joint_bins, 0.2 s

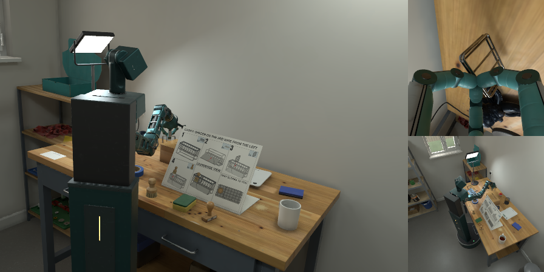R joints 7 57 74 -18 -76 -137, 748 -92 80, 44 10 -89, -64 73 -23, 0, tips 0 -7 136, 8 5 136, -7 4 137. Torso joints 547. Base. Camera -1289 -421 704, 96 5 -28, 8 -99 7

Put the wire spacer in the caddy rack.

133 114 160 138 133 134 0 128 128 128 128 128 128 128 128 128 128 128 128 128
